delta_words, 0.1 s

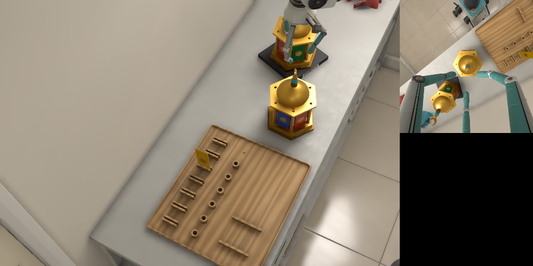R 201 1072 990, 4 100 5, -99 4 10, 60, tips 0 -37 199, 32 18 199, -31 18 199. Base. Camera 2274, -7 83 55, 100 8 0

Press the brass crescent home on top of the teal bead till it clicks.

R left 1 up 5 tipaway 0 open 1t500500500i500500500m501500500 B500500500
